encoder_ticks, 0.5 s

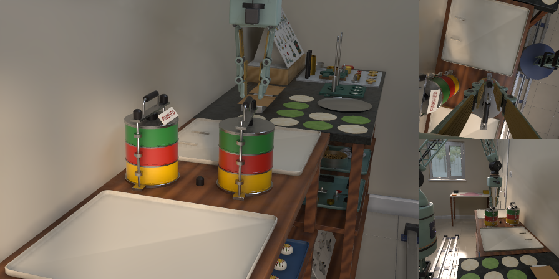R joints -23 34 121 0 25 -72, 616 254 236, 0 0 -100, -100 -10 0, 31. Torso joints 222. Camera 265 1656 573, 30 -90 -31, -95 -32 2
1782,2436,3427,2050,2327,1224,31,222

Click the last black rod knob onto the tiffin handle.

1769,2415,3328,2045,2450,1409,31,222
